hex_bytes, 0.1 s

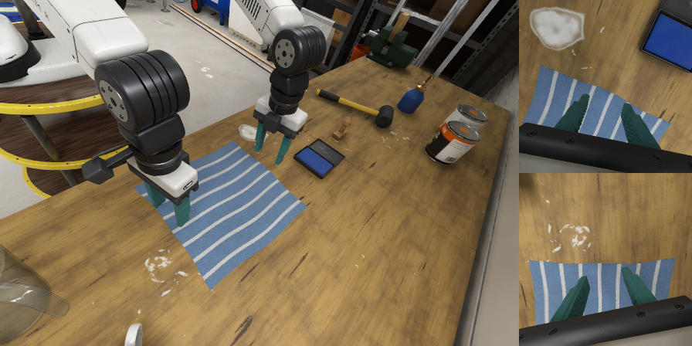R -104 424 244, 0 100 0, -83 0 56, 55. L 101 424 439, 0 100 0, 83 0 -56, 55. Camera 494, 13 75 65, 98 -17 0

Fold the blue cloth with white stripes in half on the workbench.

7E97EC8488028028D37F17ED81B8467FB8098C0809
